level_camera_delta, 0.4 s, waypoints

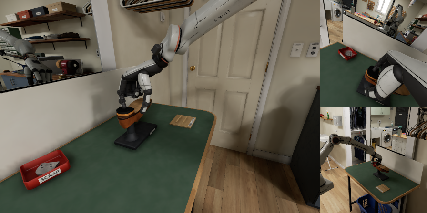R -114 215 538, -17 97 -18, -90 -7 43, 43, tips 22 21 177, 22 109 178, 9 62 105, -14 57 94, -30 55 84. Camera 1263, -1 38 93, 100 3 0

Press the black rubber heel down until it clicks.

R492486504494500496507t500498500i498511501m500500500r500500500l500501499
